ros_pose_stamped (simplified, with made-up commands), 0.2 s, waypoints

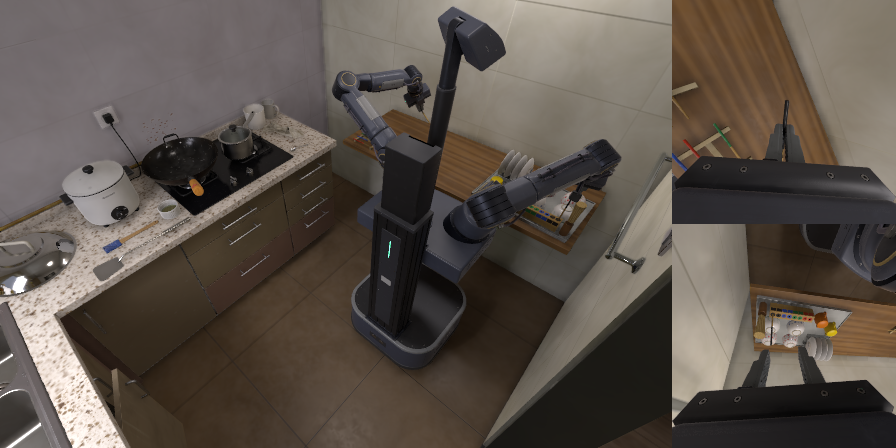R 189 -370 1048, 53 13 -84, -24 97 0, 40. L 488 370 938, 50 1 -86, 75 -51 43, 4. Base. Camera -914 -439 1782, 49 50 -72, 69 -73 -3
right_pose: {position: {x: 0.1888, y: -0.3704, z: 1.0481}, orientation: {x: -0.115, y: 0.952, z: 0.032, w: 0.283}}
right_gripper: {position: 0.0399}
left_pose: {position: {x: 0.4879, y: 0.3701, z: 0.9385}, orientation: {x: 0.838, y: 0.479, z: 0.230, w: 0.123}}
left_gripper: {position: 0.0038}
base: {forward: 0.0000, left: 0.0000, turn_left: 0.000}

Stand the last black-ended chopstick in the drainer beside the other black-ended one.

right_pose: {position: {x: 0.1887, y: -0.3703, z: 1.0483}, orientation: {x: -0.115, y: 0.952, z: 0.032, w: 0.283}}
left_pose: {position: {x: 0.5046, y: 0.3154, z: 0.9454}, orientation: {x: 0.849, y: 0.428, z: 0.272, w: 0.146}}
left_gripper: {position: 0.0000}
base: {forward: -0.0002, left: 0.0001, turn_left: 0.000}
